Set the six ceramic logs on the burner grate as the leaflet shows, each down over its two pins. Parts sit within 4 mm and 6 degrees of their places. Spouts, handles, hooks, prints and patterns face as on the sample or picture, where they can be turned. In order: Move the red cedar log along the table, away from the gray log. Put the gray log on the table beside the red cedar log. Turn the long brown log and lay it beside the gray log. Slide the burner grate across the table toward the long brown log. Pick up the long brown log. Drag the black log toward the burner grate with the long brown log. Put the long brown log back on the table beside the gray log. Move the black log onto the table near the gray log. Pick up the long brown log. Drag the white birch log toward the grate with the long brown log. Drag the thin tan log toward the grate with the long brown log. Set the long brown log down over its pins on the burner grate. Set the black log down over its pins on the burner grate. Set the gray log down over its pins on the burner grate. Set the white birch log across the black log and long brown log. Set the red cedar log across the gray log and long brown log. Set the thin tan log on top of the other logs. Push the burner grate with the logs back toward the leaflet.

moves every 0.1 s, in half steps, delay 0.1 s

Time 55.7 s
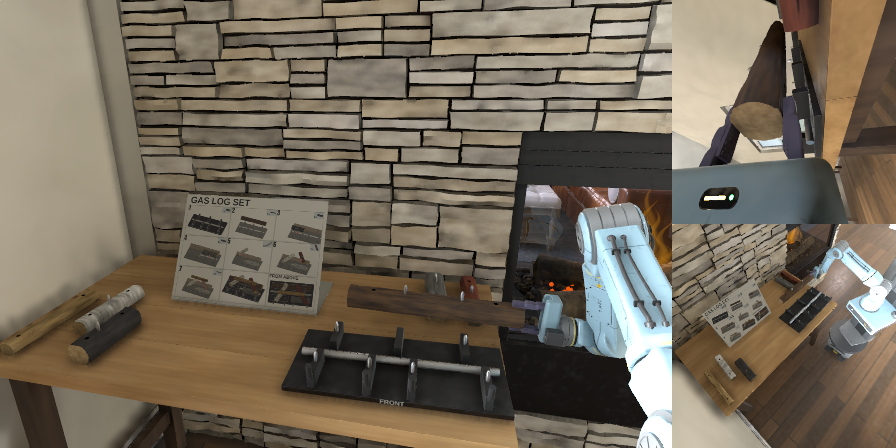C519 R596646476403497523497600501046e618576436

R445474499501500505500
R425466498501500505500
R409460498501498505500
R403460497501496505500
R404462495500498504500
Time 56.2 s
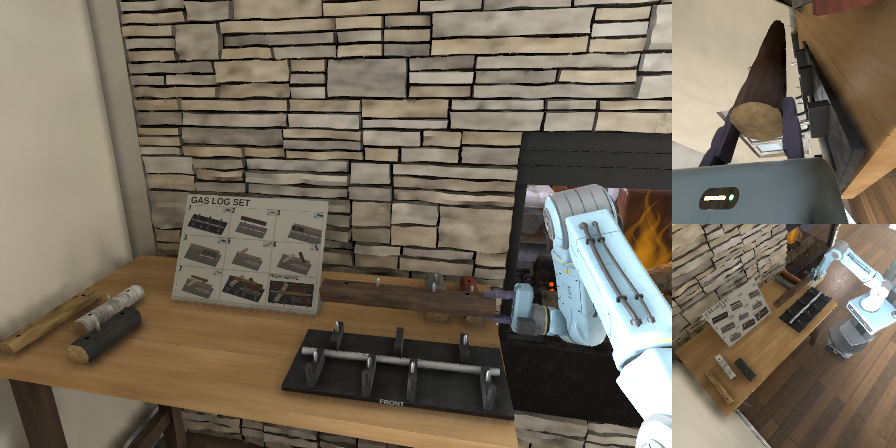C519 R577638476403501524501600500046e602568435

R403462497501498505500
R401464496501496505500
R401466496501496505500
R403468497501496505500
R401472496501496505500
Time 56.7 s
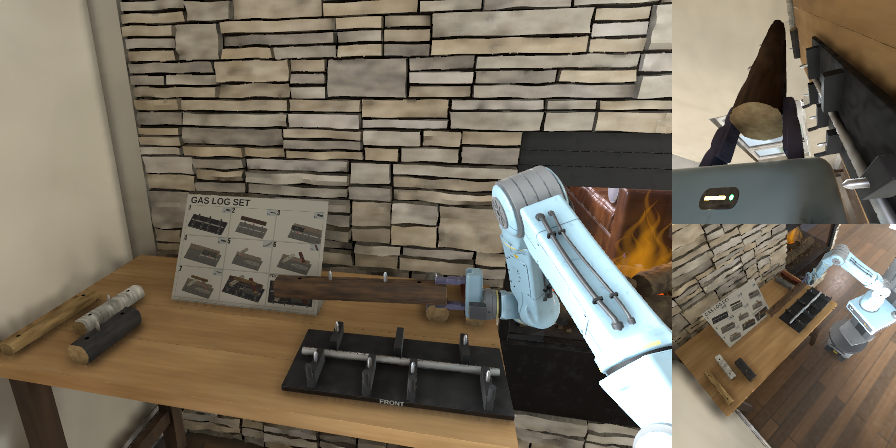C519 R550629475403506523506600499047e577559428

R399472495501496505500
R399474495503496506500
R397476494503494506500
R397478494503494506500
R397478494503494506500
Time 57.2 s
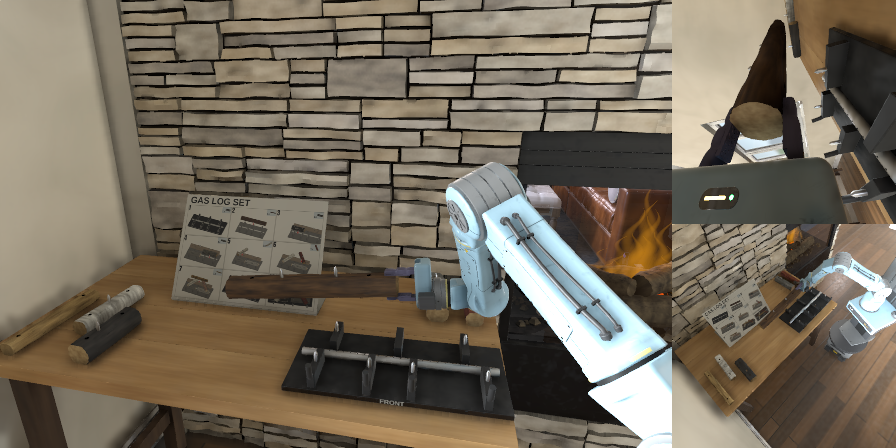C519 R522624474403511520510599498047e555555418

R397480494500494507500
R400482493500494507500
R398482492503494506500
R398484492503494506500
R398486492502494508500
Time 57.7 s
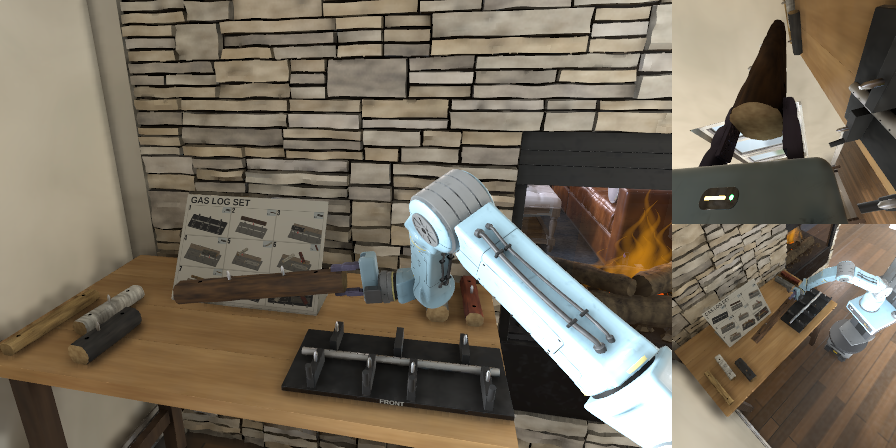C519 R493620472402514516514599498047e540555407

R397488494502494508500e458522473
R399488495501494505500e458526476
R397488494500492507500e466530483
R397490494502492508500e469536487
R398492497502492508500
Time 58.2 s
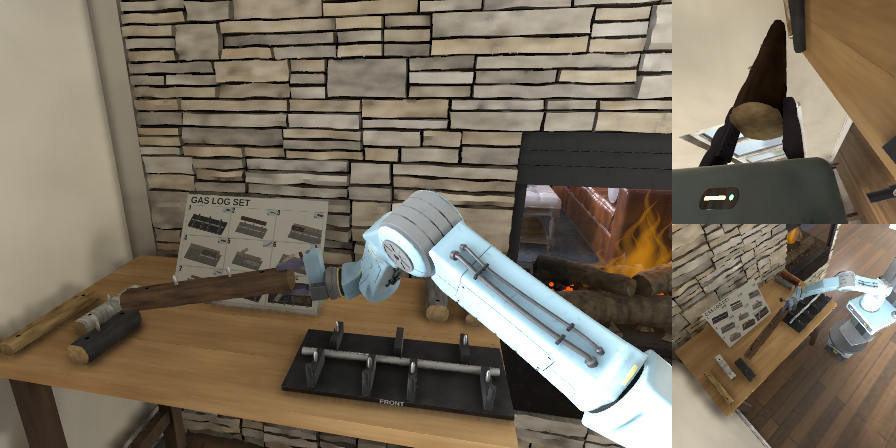C519 R465618470402518512518598498047e528561399

R399492500501494505500
R402492502500494507500
R415494500502494508500
R446504501
R476514502
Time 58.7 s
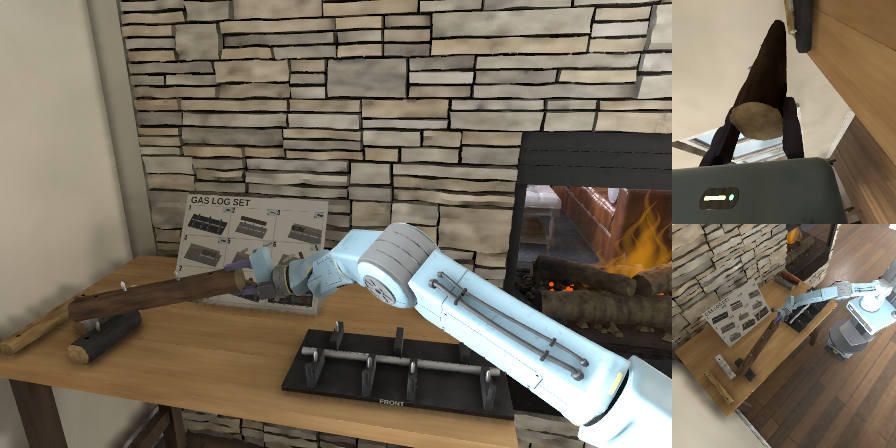C519 R439618470403521508521598499047e521573398

R495508504
R500500504
hold
R502496501499500509500
R500494500
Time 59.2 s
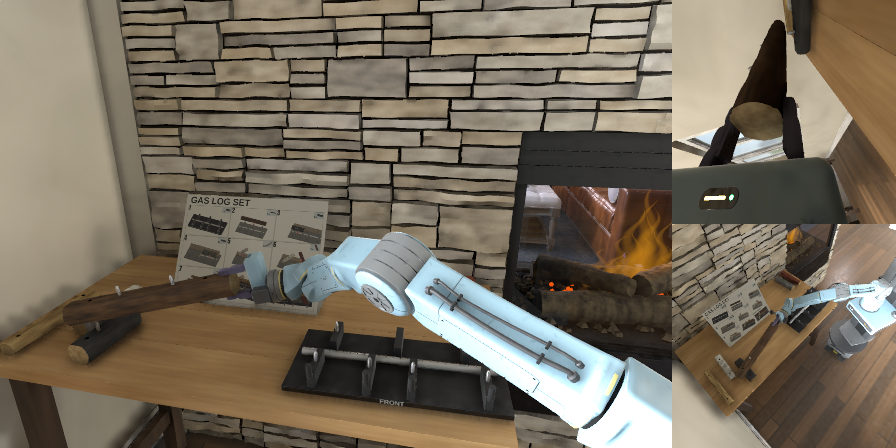C519 R437621470402520507520598499047e520577400

hold
hold
hold
R500502500
R498510499501498510500
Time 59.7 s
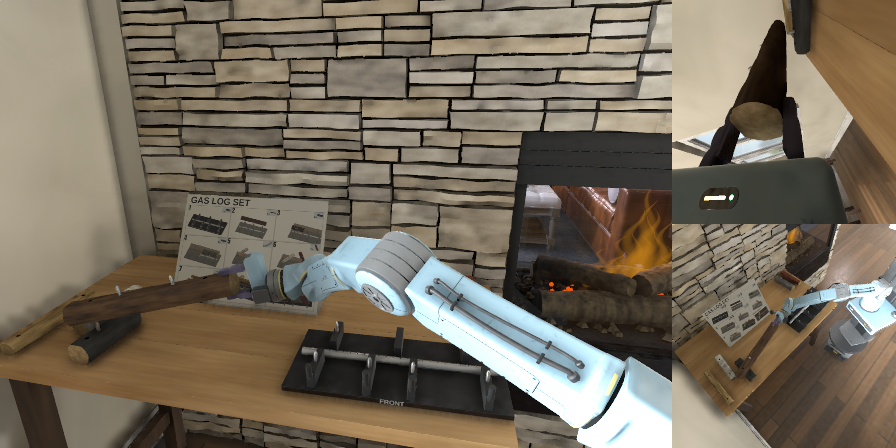C519 R437620470402521507521598499047e520576400

R498516499e496520502
R499514502501500510500e496518500
R500514500
R500516500
R500512500
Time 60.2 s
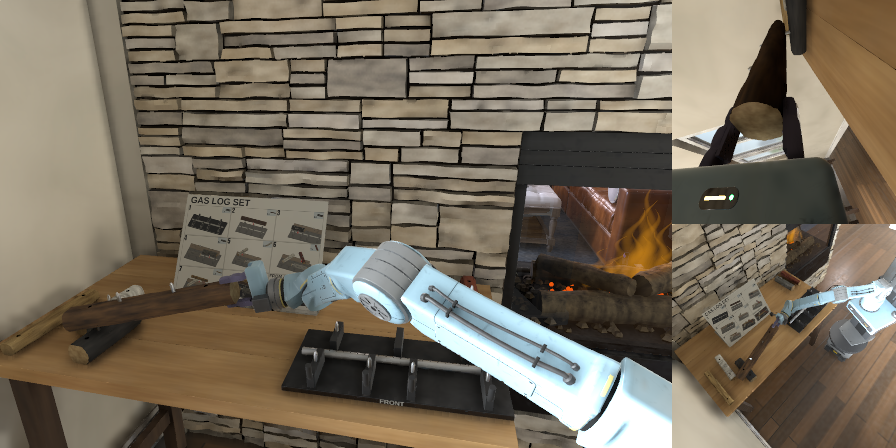C519 R437626470402519507519598500047e519580400

R500508500
hold
R500500500
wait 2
R503496499
R510496499
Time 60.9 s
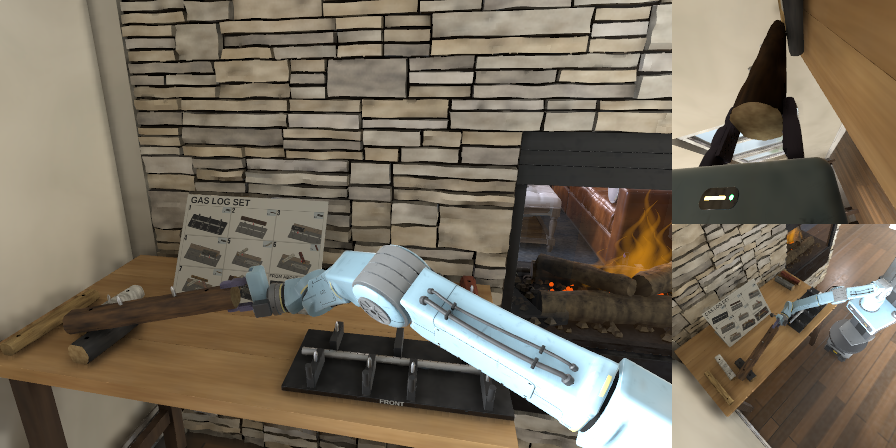C519 R437628470402518507518598500047e519582401

R519494499
R529494498
R539494497
R548494497
R552494498500502504500
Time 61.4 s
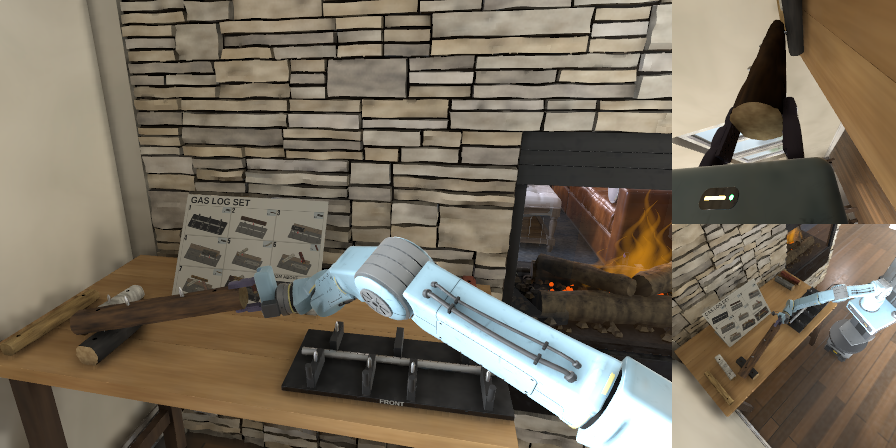C519 R443628469402519506519598500047e520578401

R559494497501502503500e513468494
R561494494e511470493
R561496494
R563496495
R563496495
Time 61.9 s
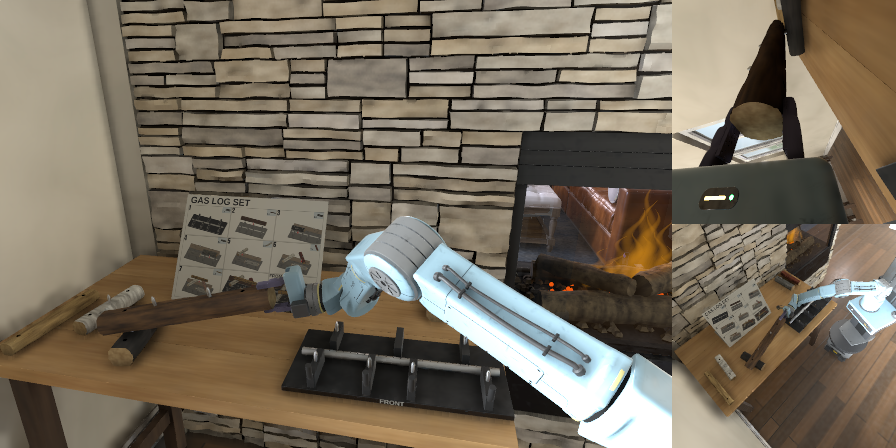C519 R459628468402519506519598500046e524570401

R561498494500504504500
R560496493
R562496492
R562496492
R563496490501504505500
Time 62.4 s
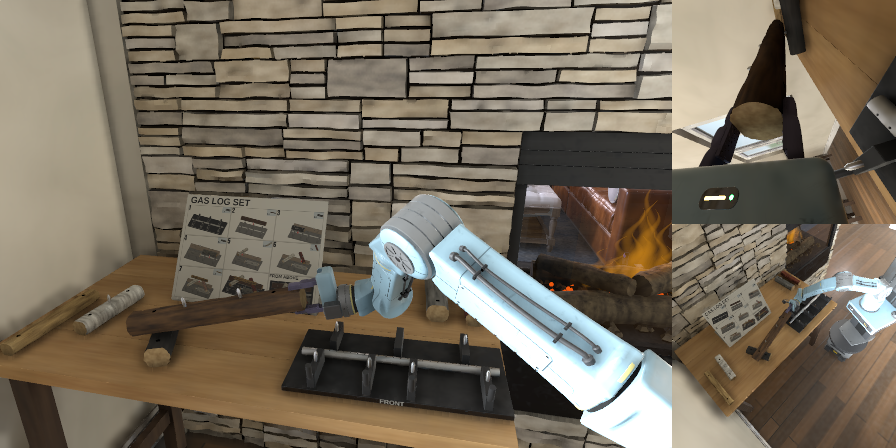C519 R476628466402519507519598500047e530563403

R562496489e518478501
R560496488e520480502
R560496488499502506500e526478508
R563498487499504506500e529476510
R563496487e529476510
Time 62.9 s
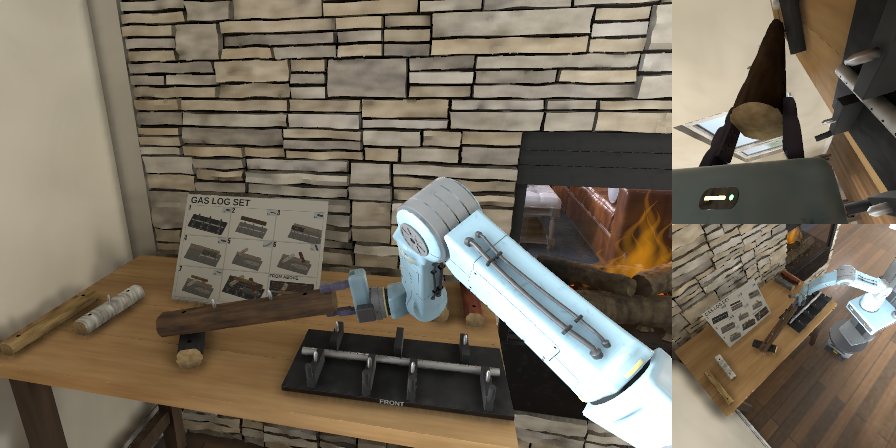C519 R493628463402519509519598499047e536557405

R562496485501504505500e532476509
R562496485501506505500e533476510
R560496484e532478512
R559498481500504507500e534478513
R558498480499504506500e537476512
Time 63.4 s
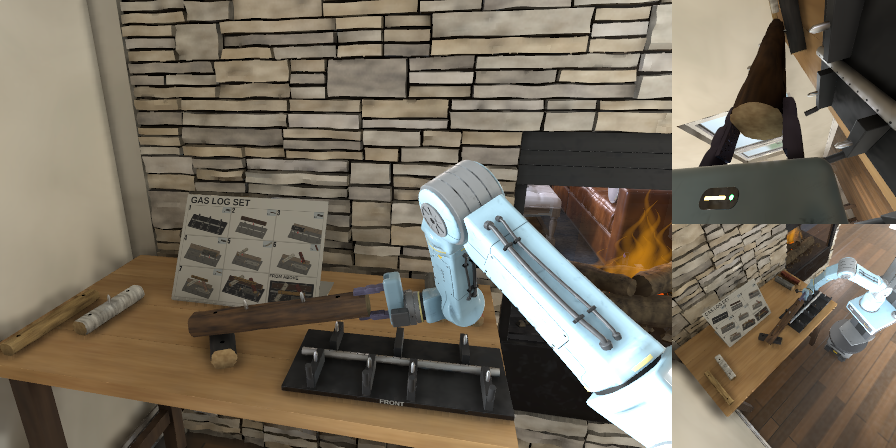C519 R510628458403520513520598499047e544552407

R558496480500504507500e537478512
R553496480501504505500e533480510
R546498480501504505500e530480508
R535498483500504507500e527484506
R529498486499504506500e522486506
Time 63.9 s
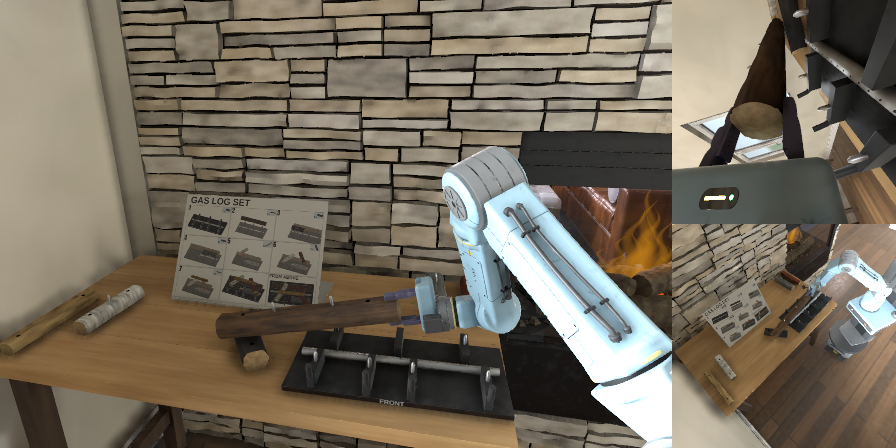C519 R525628453403520517520598498047e552547410

R521496491e516486504
R512494495501500505500e511488504
R504490498e508488498
R501482498e507482492
R498470499e508474486
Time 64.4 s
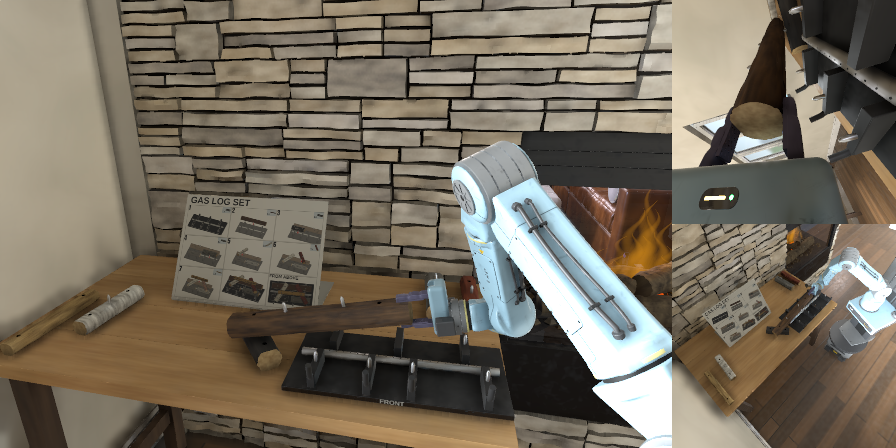C519 R529627451404520519520598497046e555545410

R497460501e512470484
R498464499e515474490
R500472500e514482496
Re509490496
hold
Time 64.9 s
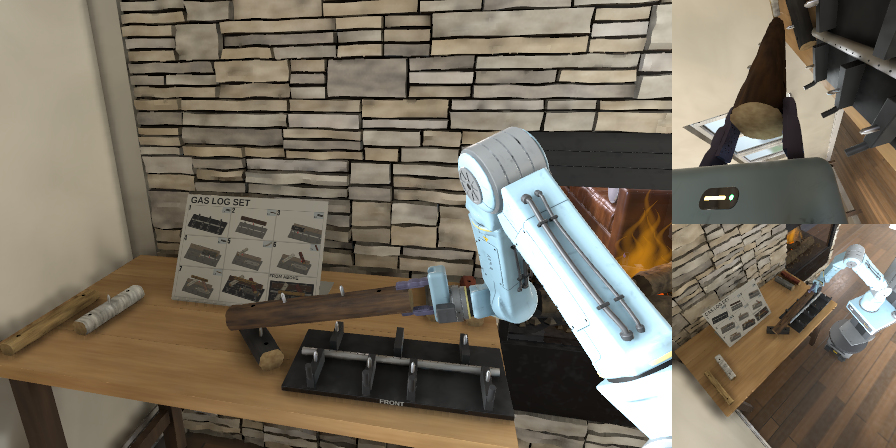C519 R530620451404521519521598497046e556540405

hold
hold
R510496503503500511500
R523496508
R545500519502502513500
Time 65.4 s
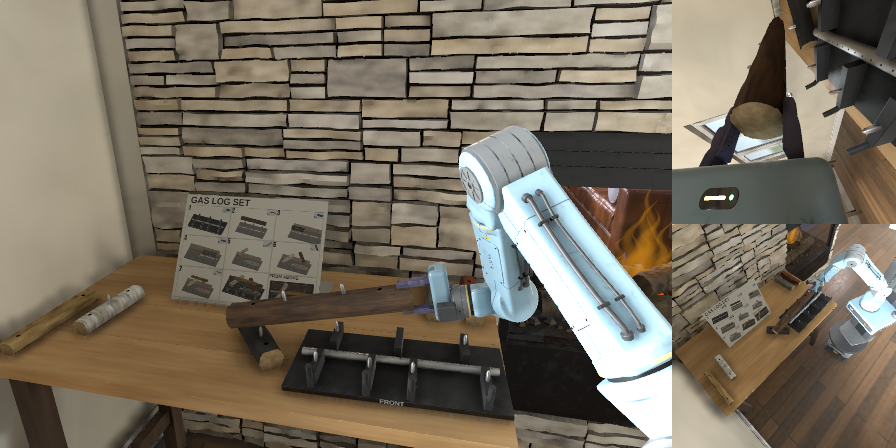C519 R530619451404520518520598497046e557540405

R562502524502502513500
R582506533504502514500
R594506538504504514500
R600508539503504515500
R598512538503504515500
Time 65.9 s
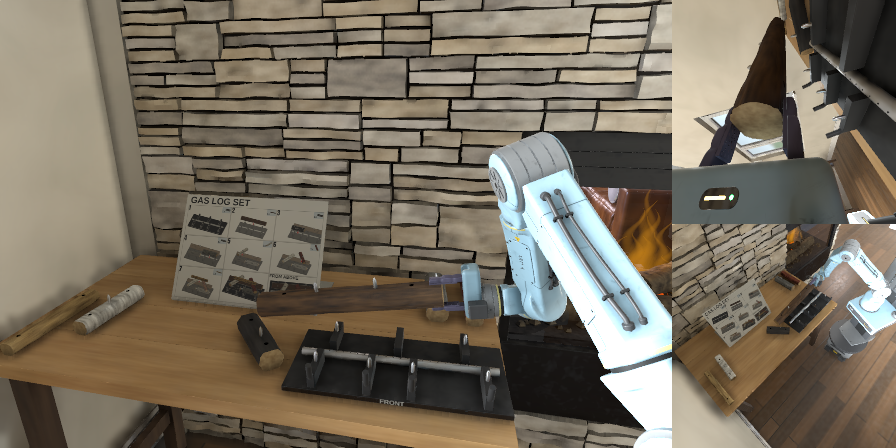C519 R549621458403515519515599498047e572544417

R595516539504502514500
R595524539505502512500
R592532537503504511500
R589538535503504511500
R586544535503504511500
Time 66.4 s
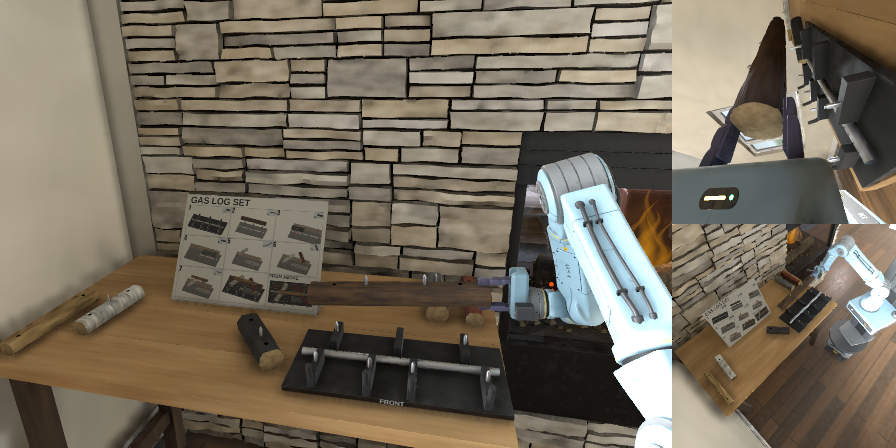C519 R576628468402509520509600500047e596555428

R581548532502504513500
R561558523504502514500
R538568515505502515500
R517570507504502516500
R505562503504500516500
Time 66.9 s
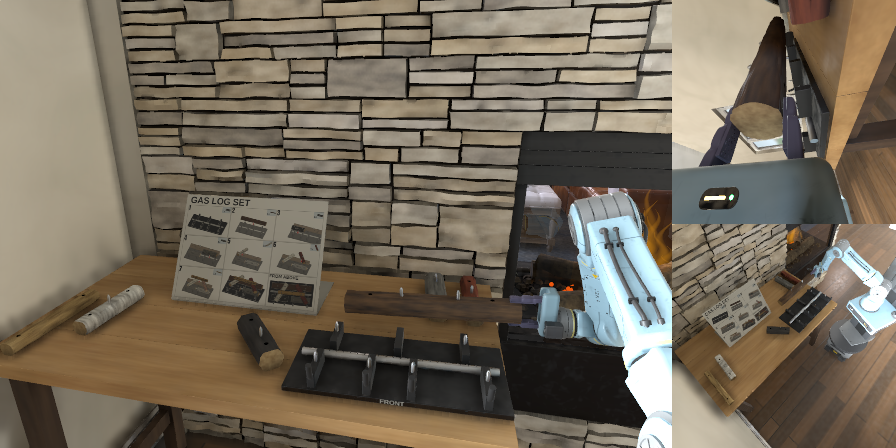C519 R595645476402504521504600501047e614574435

R500544500
R498526499503500511500
R498512499
R498508499501500510500
hold
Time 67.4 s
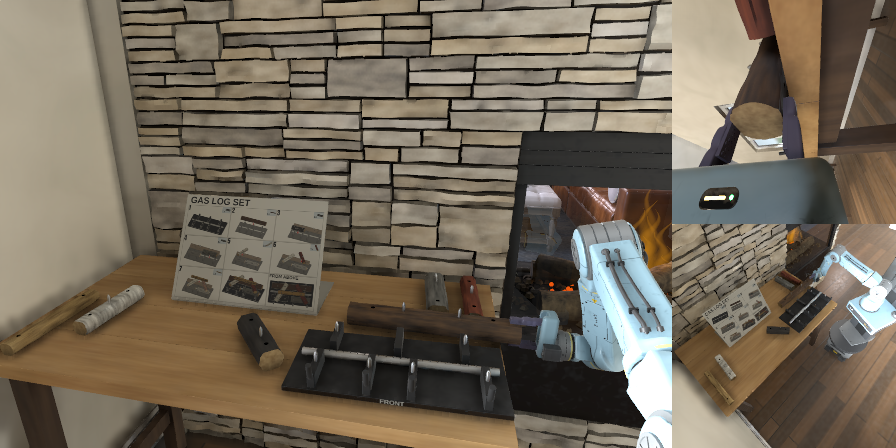C519 R596656476402499521499600502047e619585438

R498500499500500500515
hold
R501502498
R500504500
R500504500
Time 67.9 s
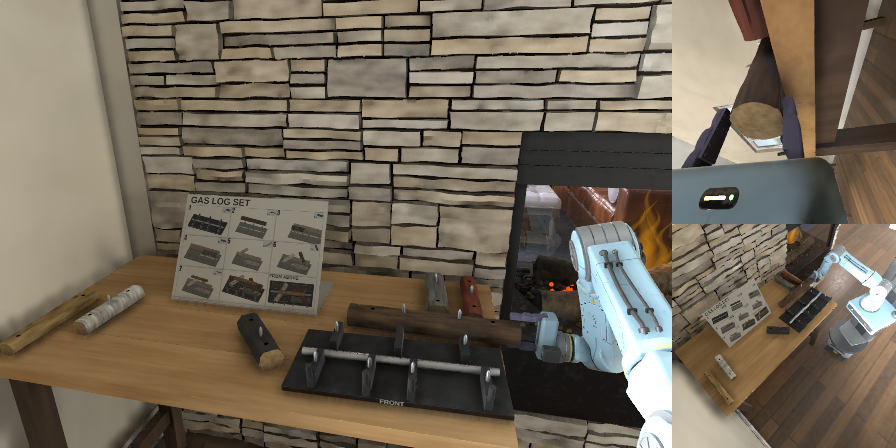C519 R596657476402500521500600502062e618586438

hold
R501502498
hold
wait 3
R500502500
hold
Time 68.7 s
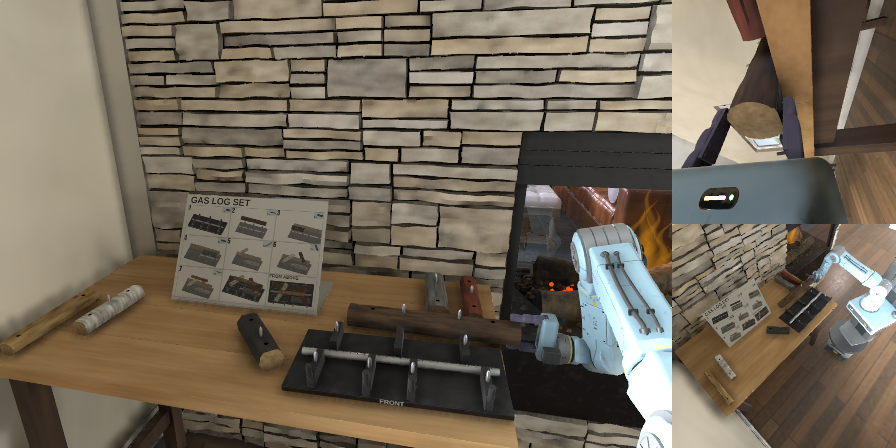C519 R596658476402499521500600502062e619587438

hold
hold
R511500497
R524500495
R542500492
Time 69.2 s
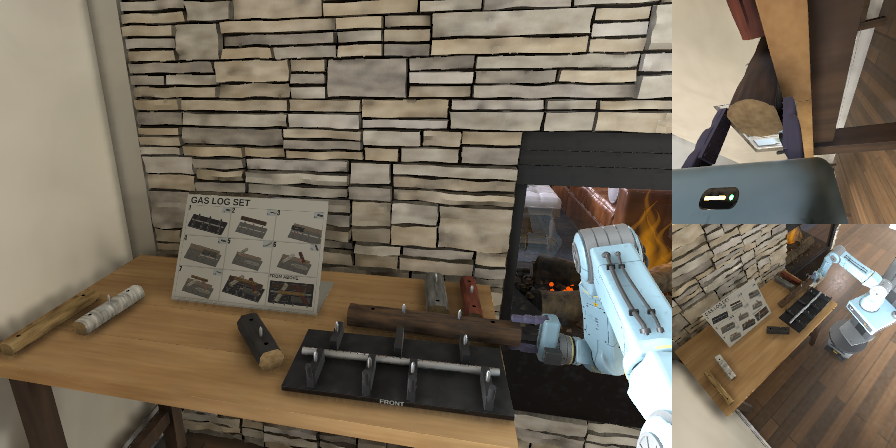C519 R597658476402499521500600502062e619587438

R551498488
R551482488
R537466491
R519464495
R507470500500500500510
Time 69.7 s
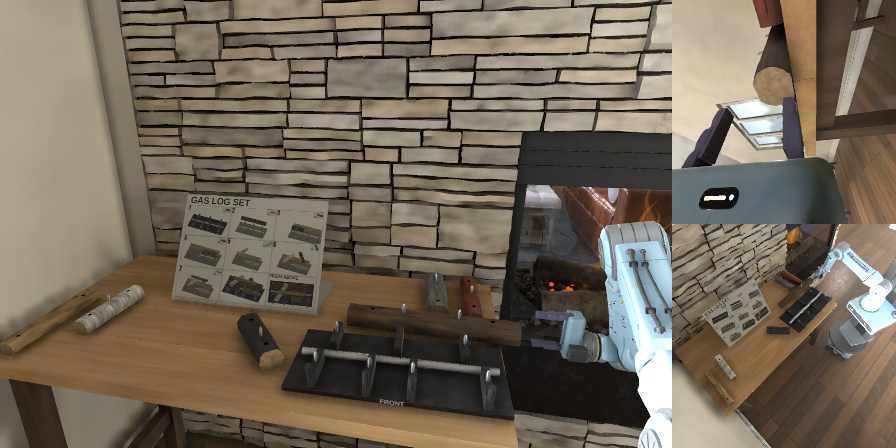C519 R609654473402499522500600502062e629584435

R504474500
R507468500
R513446498
R514428496501498498500
R500440493508488491500
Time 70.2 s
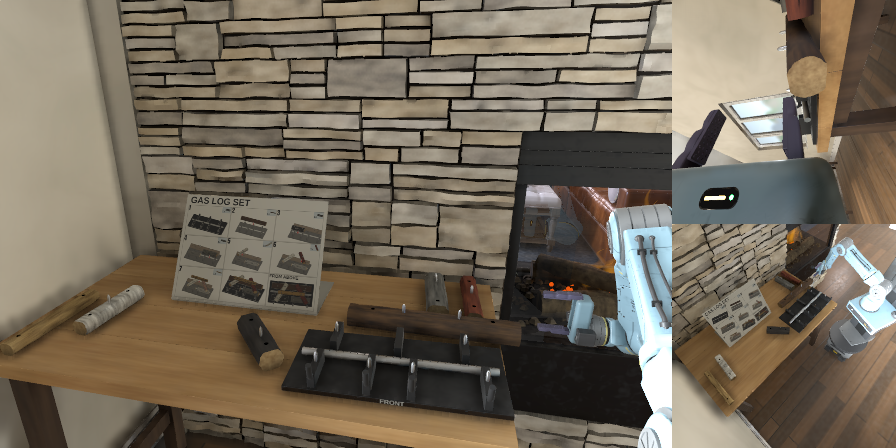C519 R611642473402499521500600502072e629576432

R479460493514480483500
R466480495517476482500
R461490496520476481500
R458496497522476482500
R455498497522474482500
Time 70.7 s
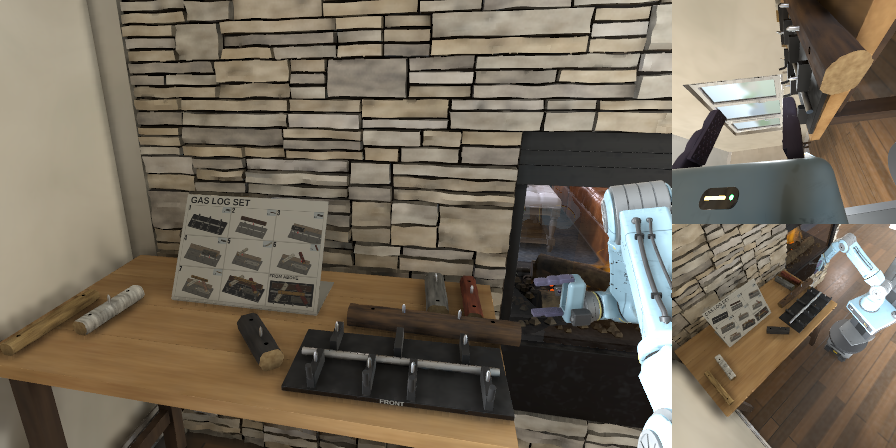C519 R604634471401513503514597518072e624565430

R459500499521474484500
R460502498521476484500
R458504497521476484500
R459504499522474485500
R461504500521474487500
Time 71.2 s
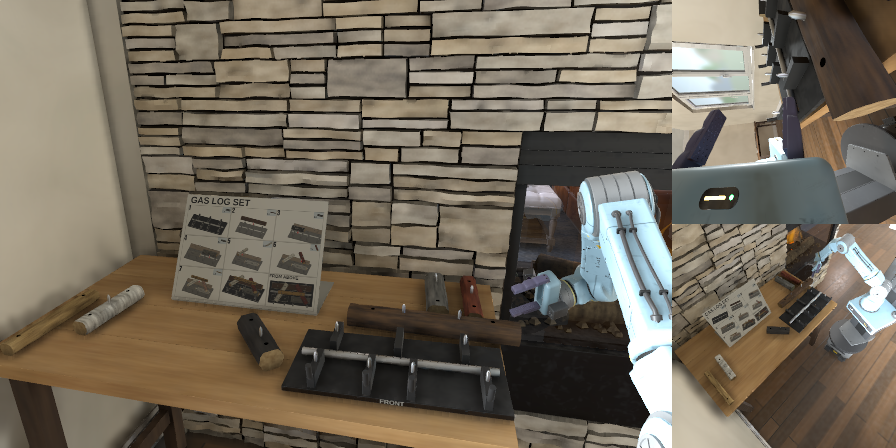C519 R592635470406530484521588542072e613561430

R462504499520474489500
R459504499523474488500
R461504500523474488500
R461504500522474490500
R461504500522474490500
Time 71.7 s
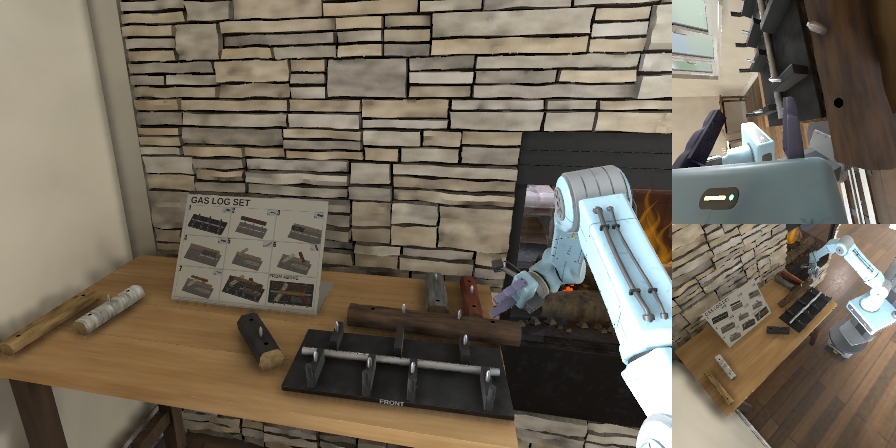C519 R581636470416545470517575564072e603558430

R461504500522474490500
R462504501521472491500
R462506501521472491500
R461504503521472491500
R460502502521472491500
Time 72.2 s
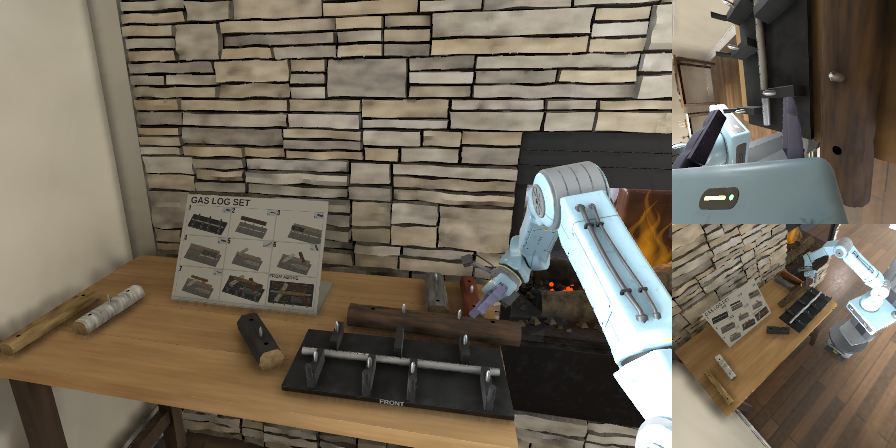C519 R571637471430559460503558581072e593557429

R460502505522472494500
R461502503522472494500
R461502503522472494500
R459500507522472494500
R459500507522472494500
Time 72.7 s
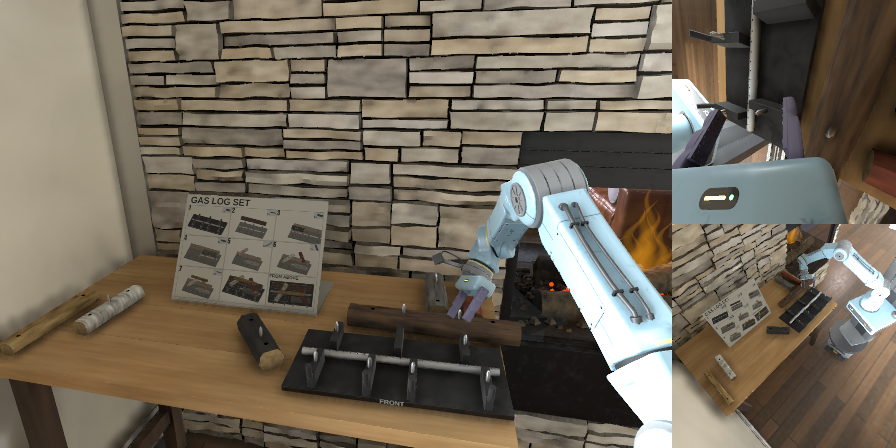C519 R560638472445572457483541590072e584555427

R458500506522472494500
R457498507522472494500
R456498509521472496500
R454498508521472496500
R451496509521472496500
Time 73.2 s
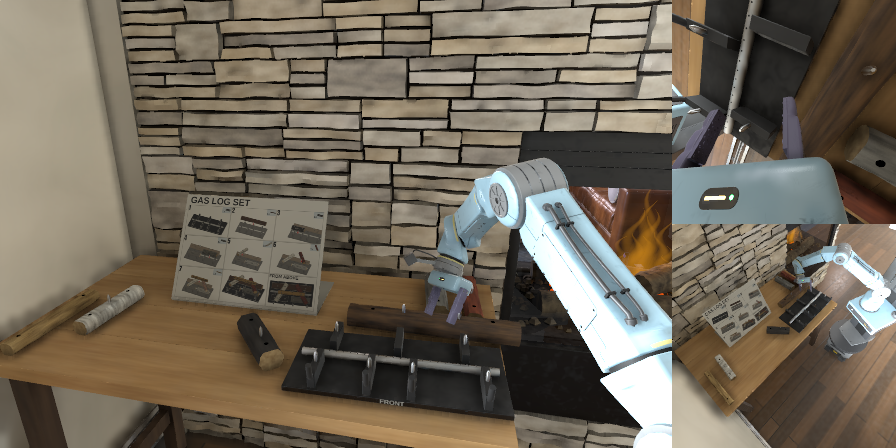C519 R548637474461583460460523588072e574554424

R448494510521472496500
R447494509520470498500
R445494508520470498500
R443494507520472498500
R439492506522470499500
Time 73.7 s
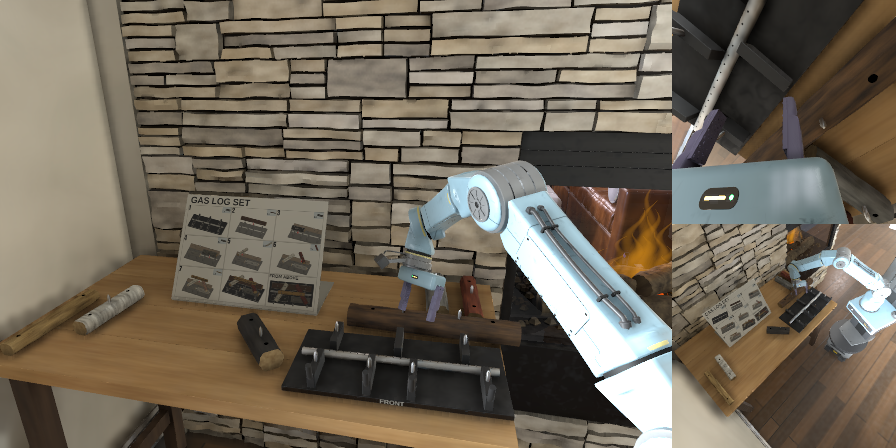C519 R533635476474591468437509577072e564554421

R439492506522470499500
R438492504520472498500
R435490502520470498500
R436490500520470498500
R432490498522470499500
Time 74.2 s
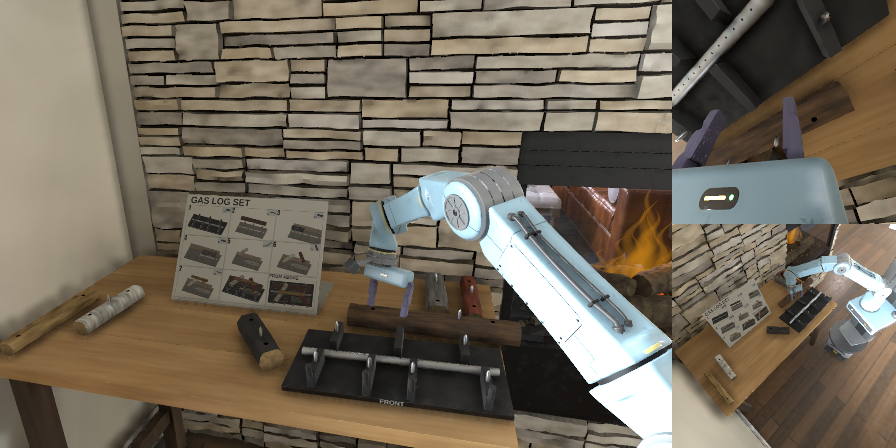C519 R515633478483597480417497556072e554556417

R430490497521470500500
R430488494519470499500
R431490492520470498500
R430490490520472498500
R426490488519472499500
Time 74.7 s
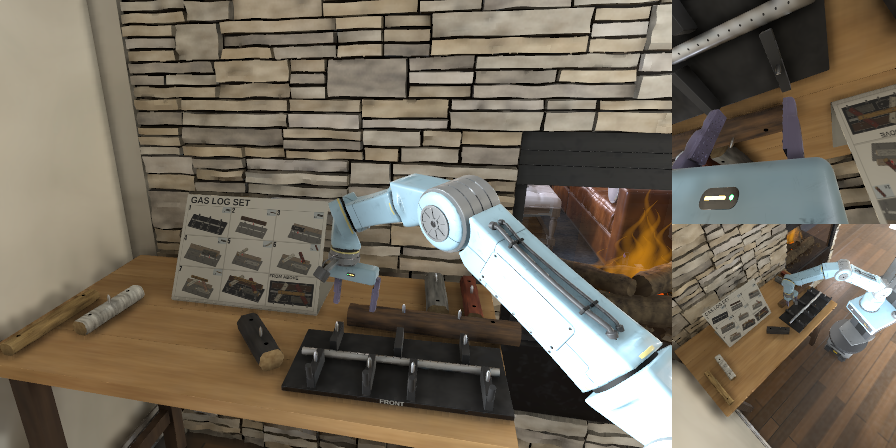C519 R496630476488599495405490528072e544558412

R426490485521470500500
R424490484521468500500
R428490482520470498500
R426492481520470498500
R423492477521470500500
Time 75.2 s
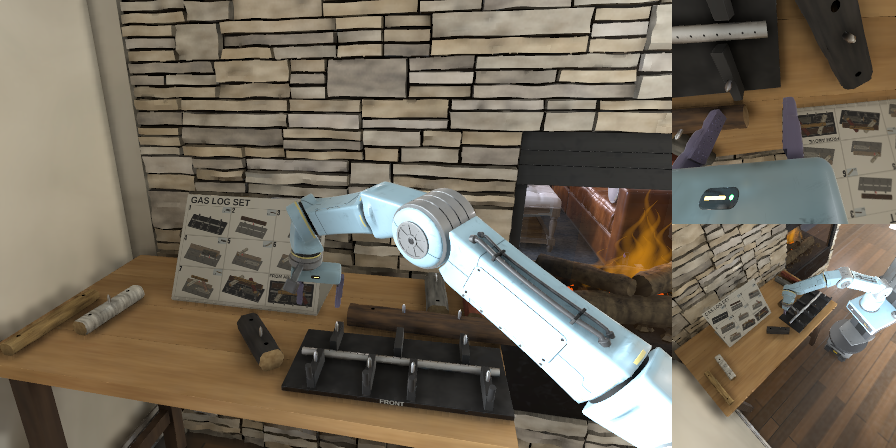C519 R476627472489599511401489498072e534561406

R428496477521472500500
R429500475522472499500
R431502476522472499500
R433506480522472499500
R439516486523472500500
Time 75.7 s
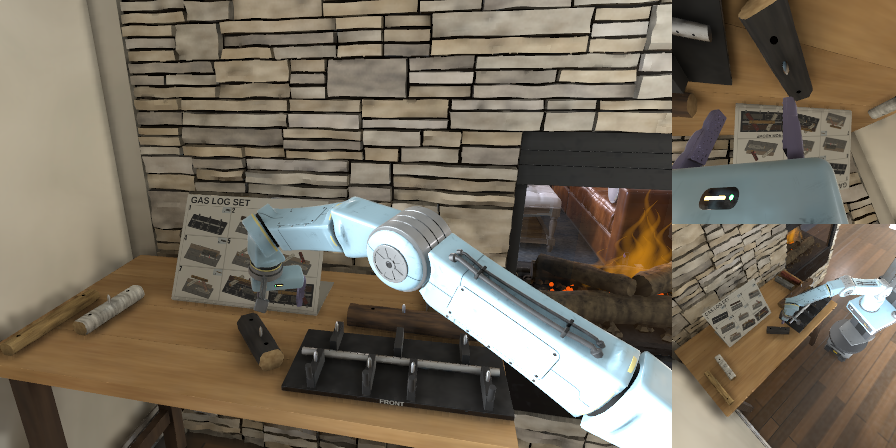C519 R456627465485595527405494468072e524566398

R454534492520478498500
R471548497515486497500
R486546501
R498534499
R502516501
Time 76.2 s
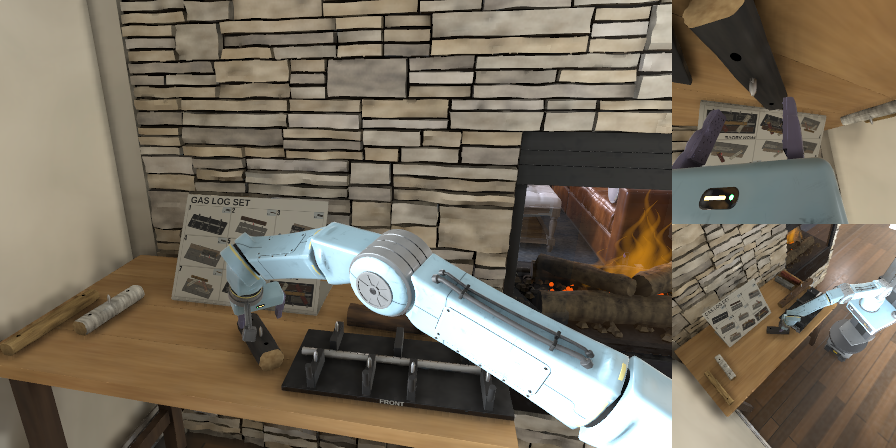C519 R446637464482591537411501455072e518573394

hold
hold
hold
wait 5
R498512503
R495522509
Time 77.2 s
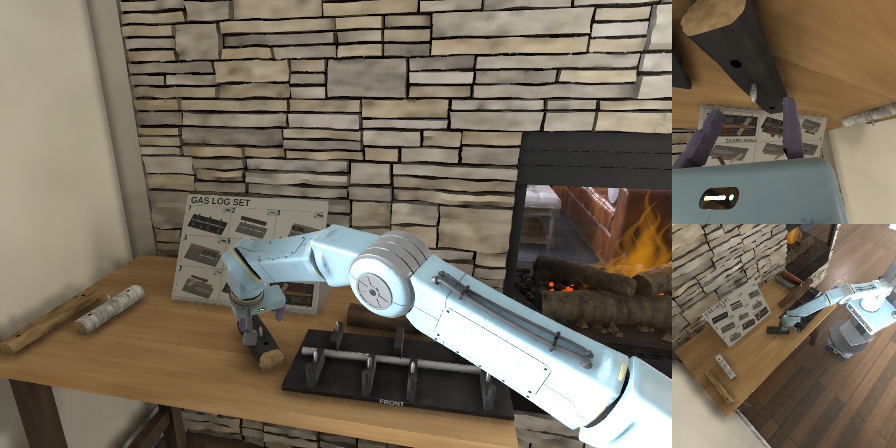C519 R447638464482591537411500455072e517574395

R492536514499500502500
R490544517
R491548520
R494544519
R497534517
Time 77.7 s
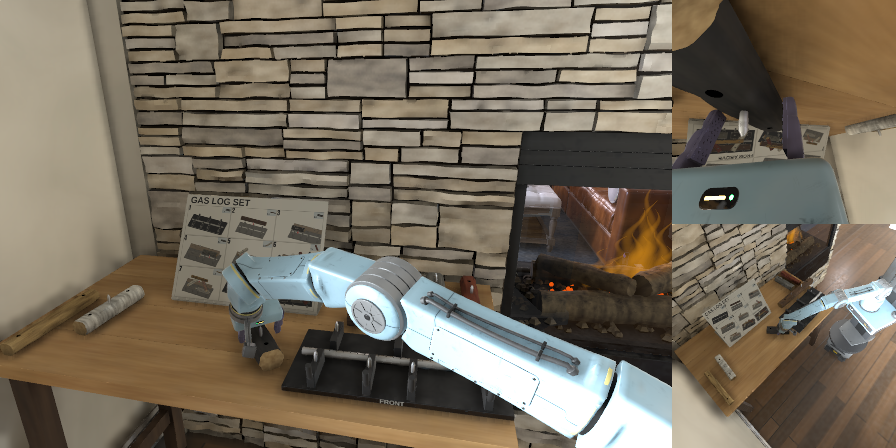C519 R444649468481591536411500455072e516586398

R498524511500500500460
R500514507500500500460
R504504505502500501460
R503500502500500500460
R500500500500500500490
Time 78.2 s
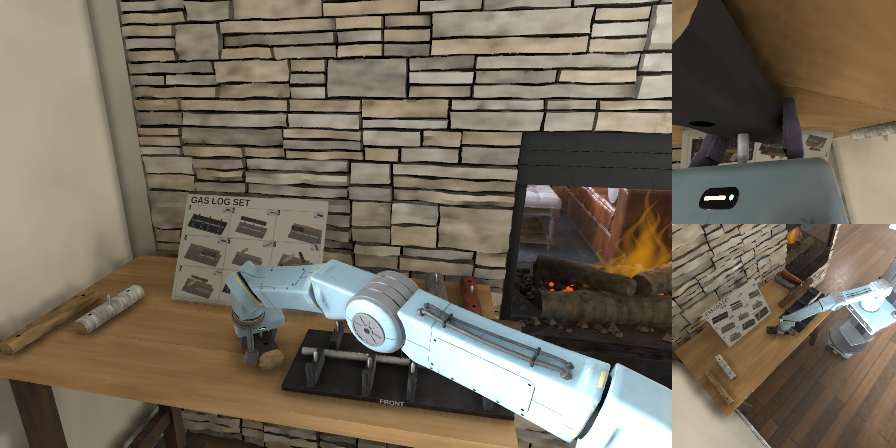C519 R445653471481591537411500455056e516593401

R500500500500500500490
R500500500500500500490
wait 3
R500486500
R500470500
R506442501
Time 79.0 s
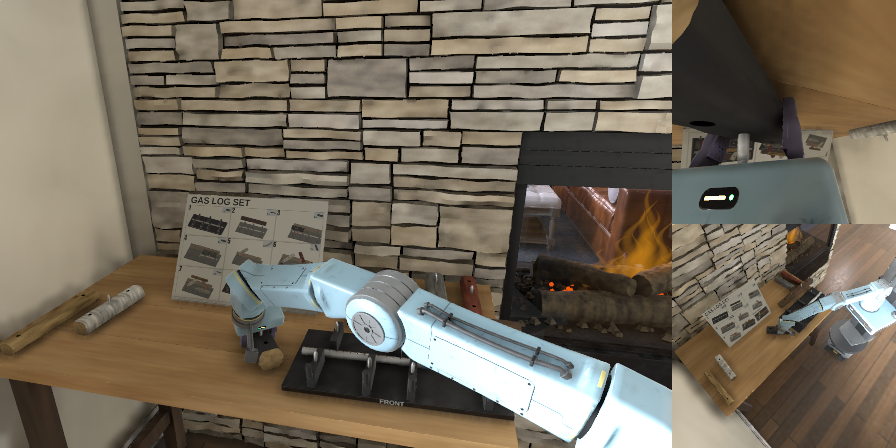C519 R445652471481591536411499455055e516592401

R516420504
R537416512500502500500
R559424522500506500500
R582448531500508500500
R596474534501508498500
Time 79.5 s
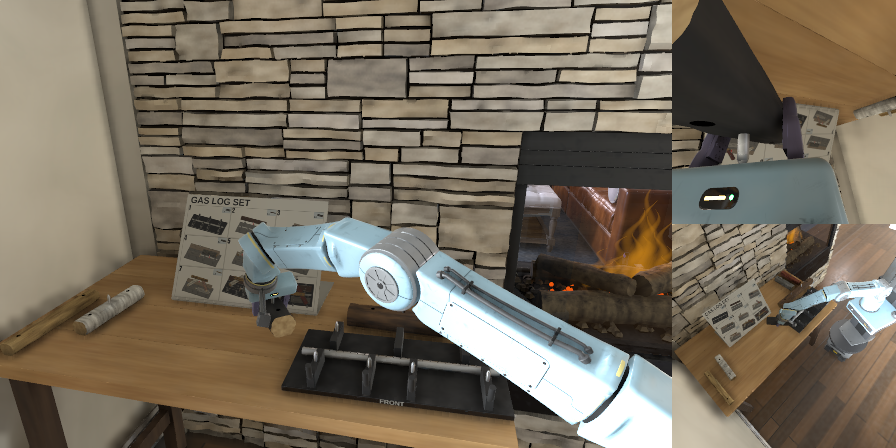C519 R455633474482591537409499457055e521575400

R599490536501508498500
R599496536500508500500
R599498541498510499500
R598498547499510497500
R592498553501508498500
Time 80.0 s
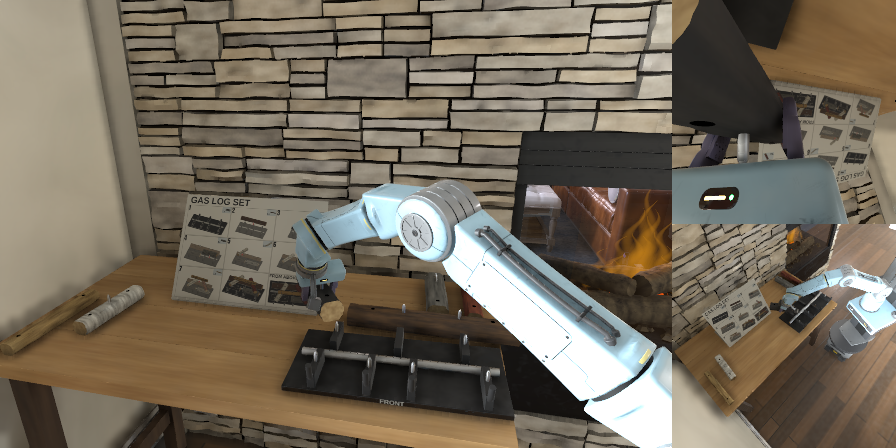C519 R482631485485591538406499465055e535558404

R590498556500508500500
R586498563500510500500
R582498566501510498500
R578498570501508498500
R575498575500510500500
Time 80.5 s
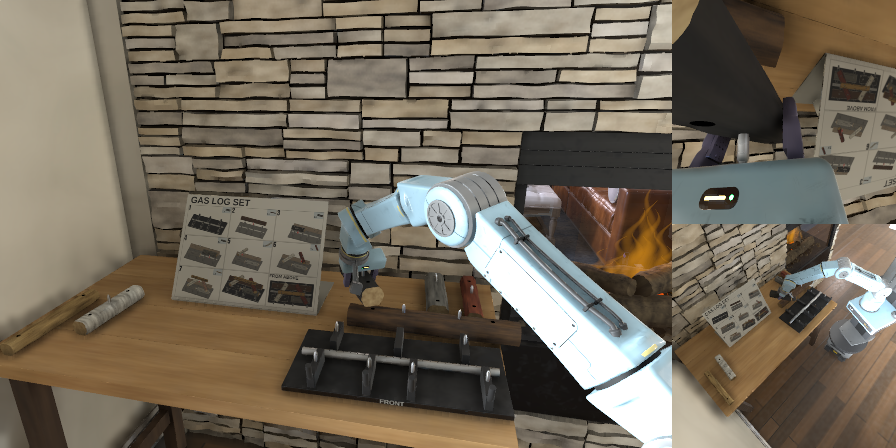C519 R506631502489591540404500473055e547557413

R574504577500510500500
R570510575500508500500
R558520563500508500500
R544530548501506498500
R529532530503504499500
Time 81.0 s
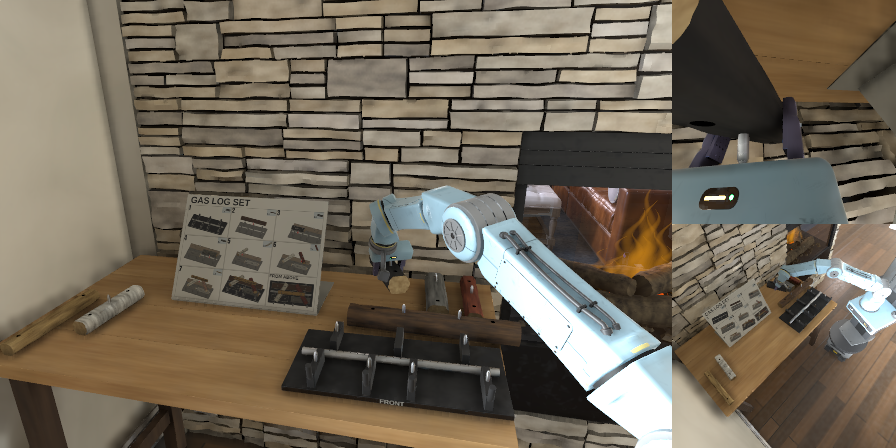C519 R524634521492591540402499481055e556569426

R520532521502504501500
R514536515500504500500
R510540510
R508540507501502498500
R504538505
